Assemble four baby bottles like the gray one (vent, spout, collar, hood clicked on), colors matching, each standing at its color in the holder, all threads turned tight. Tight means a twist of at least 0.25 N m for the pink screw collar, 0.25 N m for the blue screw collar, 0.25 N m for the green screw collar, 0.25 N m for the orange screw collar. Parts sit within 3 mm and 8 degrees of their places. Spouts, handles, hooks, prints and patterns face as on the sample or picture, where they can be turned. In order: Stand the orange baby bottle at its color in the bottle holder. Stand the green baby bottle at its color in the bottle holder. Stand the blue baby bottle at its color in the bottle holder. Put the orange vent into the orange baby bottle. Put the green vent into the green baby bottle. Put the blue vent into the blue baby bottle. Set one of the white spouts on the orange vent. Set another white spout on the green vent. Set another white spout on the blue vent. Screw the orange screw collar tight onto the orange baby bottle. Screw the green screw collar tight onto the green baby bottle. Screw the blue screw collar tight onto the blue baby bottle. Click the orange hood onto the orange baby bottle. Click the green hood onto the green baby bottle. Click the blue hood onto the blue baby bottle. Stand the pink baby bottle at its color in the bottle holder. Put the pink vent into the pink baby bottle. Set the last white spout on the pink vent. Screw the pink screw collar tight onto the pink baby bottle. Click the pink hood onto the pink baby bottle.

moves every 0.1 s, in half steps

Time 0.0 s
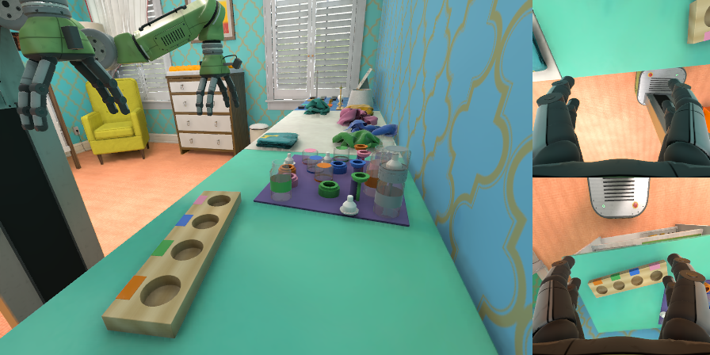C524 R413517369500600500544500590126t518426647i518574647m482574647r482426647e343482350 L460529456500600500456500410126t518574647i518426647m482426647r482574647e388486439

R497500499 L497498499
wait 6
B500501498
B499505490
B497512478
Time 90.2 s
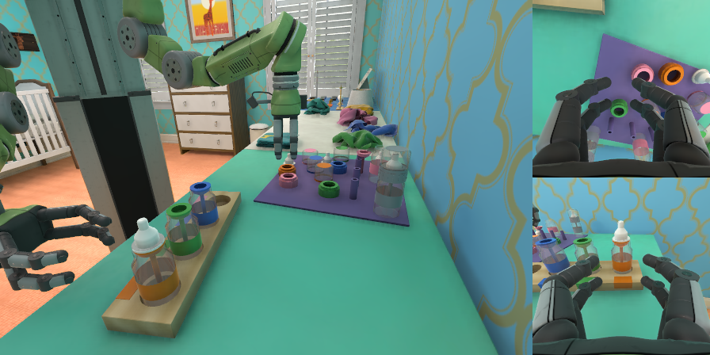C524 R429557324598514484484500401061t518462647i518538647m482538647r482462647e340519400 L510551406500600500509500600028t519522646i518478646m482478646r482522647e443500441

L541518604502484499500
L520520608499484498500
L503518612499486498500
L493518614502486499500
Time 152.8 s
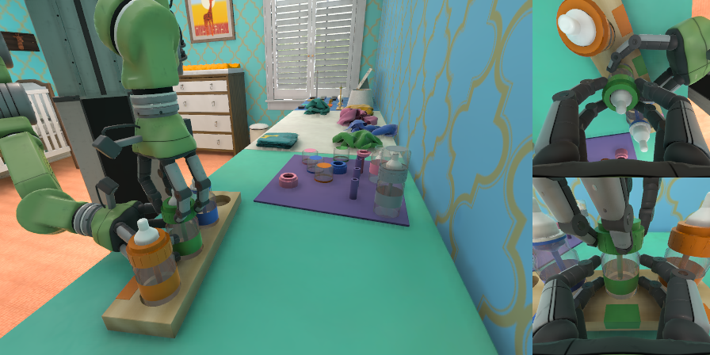C524 R457566342598514485485500401051t518466647i518532647m482533646r482467647e350515398 L458552342500600500426500567035t518525646i518474646m482474646r482525646e436492416

Rt500525492i500467488m500467489r500534488 L499504503500612500500i502535485m502534485r502467485
Rt500526492i500463486m500464487r500537486 L499504503502612499500i502535485m502534485r502467485
Rt500526491i500464486 L498504501502612499500i502535485m502534485r502467485
Rt500525492 L499504503500612500500i502535485m502534485r502467485
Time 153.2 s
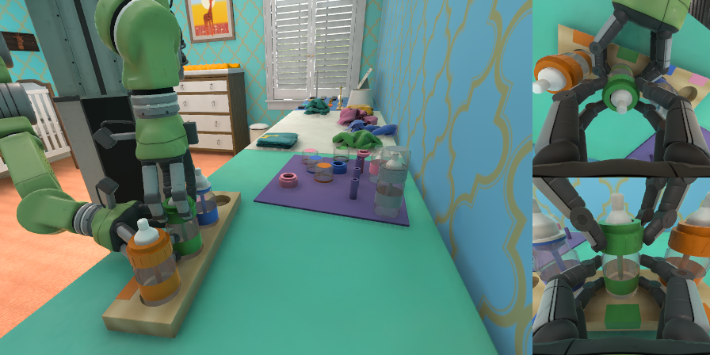C524 R457566342598514485484500401047t518469646i518531646m482531646r482469646e350515398 L458552342500600500497500600035t518525646i518474646m482474646r482525646e436495416

Re500498500 L499504503500612500500i502535485m502534485r502467485e500524500
Rm500464486 L499504503499612498500i502535485m502534485r502467485
L498504501499610498500i502535485m502534485r502467485
L498504501502612499500i502535485m502534485r502467485
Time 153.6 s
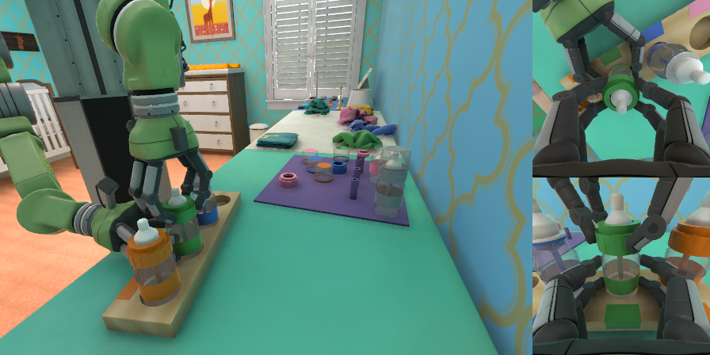C524 R457566342598514485484500401047t518469646i518531646m482531646r482469646e350514398 L459552342500600499562500579035t518525646i518474646m482474646r482525646e436499416

L499504503502612499500i502535485m502534485r502467485
L499504503500612500500i502535485m502534485r502467485
L499504503500610500500i502535485m502534485r502467485
L498504504500612500500i502535485m502534485r502467486
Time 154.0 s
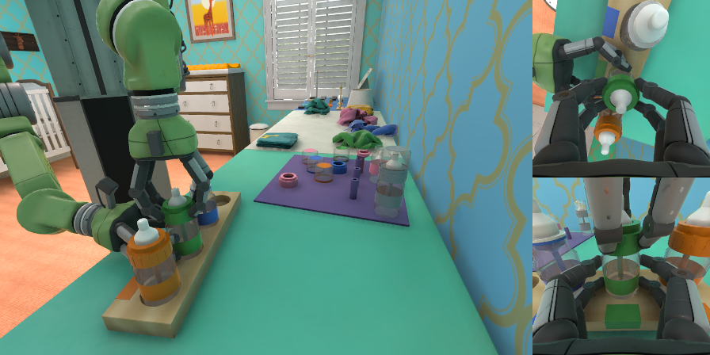C524 R457566342598514485484500401047t518469646i518531646m482531646r482469646e350514398 L459552342500600500600500502035t518525646i518474646m482474646r482525646e437501416

L498504504500612500500i502535485m502534485r502467486
L499504503500612500500i502535485m502534485r502467485
L499504503500610500500i502535485m502534485r502467485
L498504504500612500500i502535485m502534485r502467485
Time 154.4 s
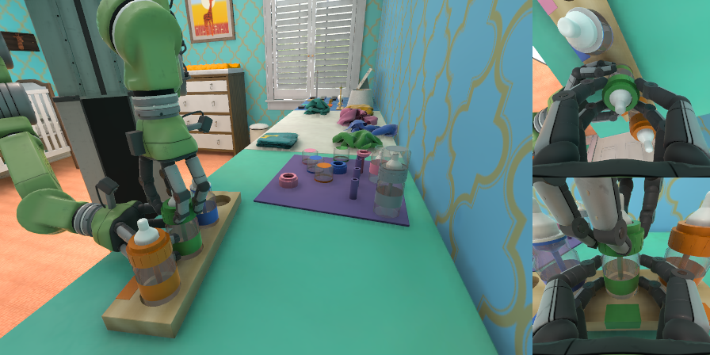C524 R457566342598514485484500401047t518469646i518531646m482531646r482469646e350514398 L459552342500600500571500430035t518525646i518474646m482474646r482525646e437504415

L498504504501612497500i502535485m502534485r502467486
L499504503502612499500i502534485m502534485r502467485
L499504503500612500500i502534484m502534485r502467485
L499504503500612500500i502535484m502534485r502467485
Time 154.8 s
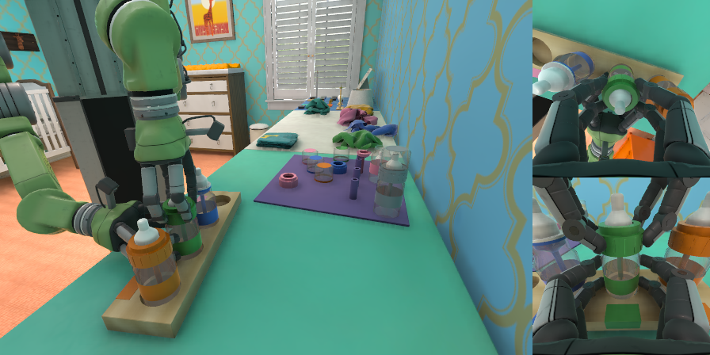C524 R457566342598514485484500401047t518469646i518531646m482531646r482469646e350514398 L458552342500600500500500400035t518525646i518474646m482474646r482525646e437506415

L499504503500604500500i502534485m502534485r502467486
L499504503500568500500i502534485m502534485r502467485
Li502534485m502534485r502467486
Li502534485m502534485r502467485
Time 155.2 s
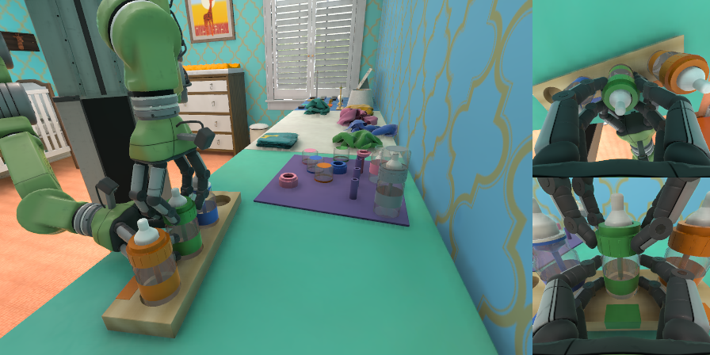C524 R457566342598514485485500401047t518469646i518531646m482531646r482469646e350514398 L458553342500600499452499412035t518525646i518474646m482474646r482525646e437508415

Li502534485m502534485r502467485
Lt500482493i501527490m501527490r501474490
L499500503t500494498i501510498m501510498r501491498
L499498503t500501500i500499500m500499500r500501500
L499498503
L499498503500494500500t500501500i500498500m500498500r500501500
L499500503500456500500t500501500i500498500m500498500r500501500
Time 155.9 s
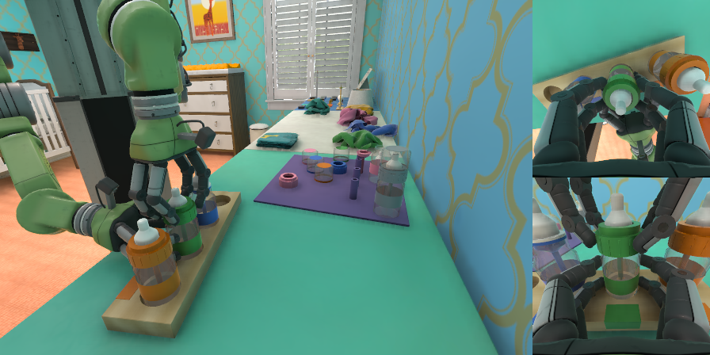C524 R457566342598514485485500401047t518469646i518531646m482531646r482469646e350514398 L458552342500600499456500410041t519528646i518472646m482472646r482528646e437507415

L499500503500414500500t500505500i500495500m500494500r500505500
L499498503500394500500t499506500i500493500m500494500r500507500
L498498501500390500500t499506500r500507500
L498498501500388500500t500503500i500497500m500498500r500503500
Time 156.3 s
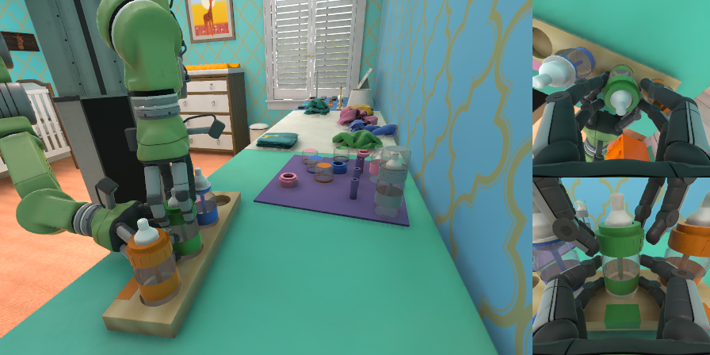C524 R457566342598514485485500401047t518469646i518531646m482531646r482469646e350514398 L459552342500600500530500405053t518534646i518466646m482466646r482535646e437505415

L498500501500388500500t500500501
L498498501500388500500t500499500i500501500r500499500
L498498501500390500500
L498498501498390501500
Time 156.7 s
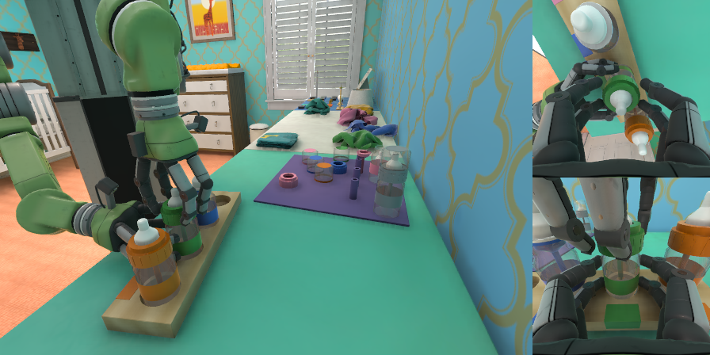C524 R457566342598514485485500401047t518469646i518531646m482531646r482469646e350514398 L458552342500600500590500456052t518534646i518466646m482466646r482534646e436502416

L499498503498388501500
L499498503500388500500
L498498501500388500500
L498498501500390500500
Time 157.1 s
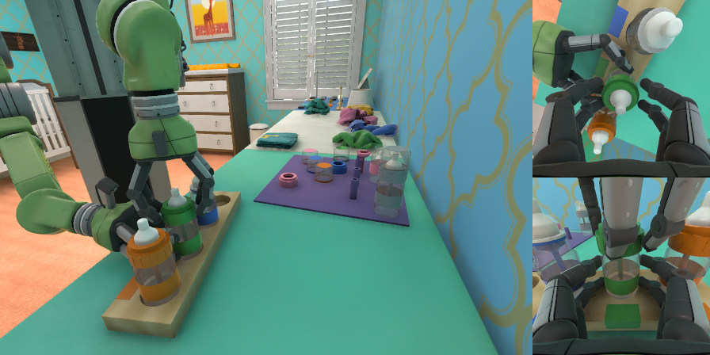C524 R457566342598514485485500401047t518469646i518531646m482531646r482469646e350514398 L458552342500600500594500534052t518534646i518466646m482466646r482534646e436498416

L498500501500388500500
L498498501500388500500
L498498501498388501500
L499498503498390501500
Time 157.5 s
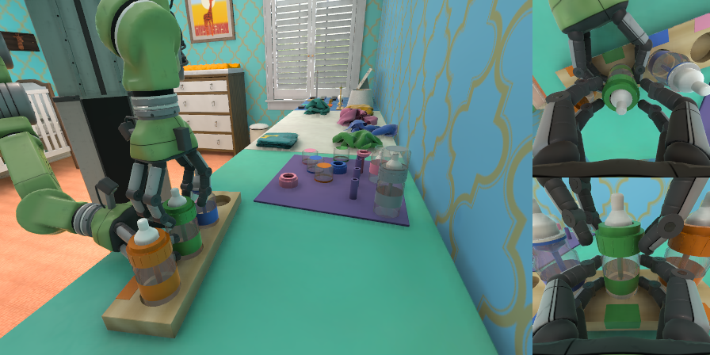C524 R457566342598514485485500401047t518469646i518531646m482531646r482469646e350514398 L459552342500600500540500592052t518534646i518466646m482466646r482534646e436495416

L499498503500388500500
L498498501500388500500
L498500501500388500500
L498500501500390500500
